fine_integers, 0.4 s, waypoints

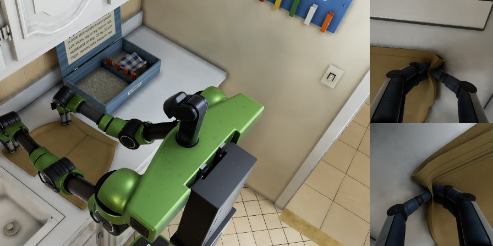R 742 -119 15, -6 3 -100, -93 35 7, 3, tips 0 -9 142, 12 11 144, -12 10 145. L 791 150 15, -7 0 -100, 100 6 -7, 5, tips 0 10 142, 12 -12 144, -12 -12 144. Base. Camera -259 630 1539, 28 -58 -77, -79 -59 15
74153,-11857,1538,17632,-25545,-885,317,0,-949,14240,1152,1135,14435,-1151,1022,14451,79138,14972,1468,-21172,-22451,763,519,0,1043,14207,1151,-1183,14390,-1151,-1188,14412,0,0,0

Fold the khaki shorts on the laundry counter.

73913,-11772,1353,17758,-25532,-780,100,0,-533,14141,1152,771,14438,-1151,619,14341,78827,15029,1084,-21159,-22437,763,36,0,827,14213,1151,-891,14381,-1152,-940,14432,23,-51,4
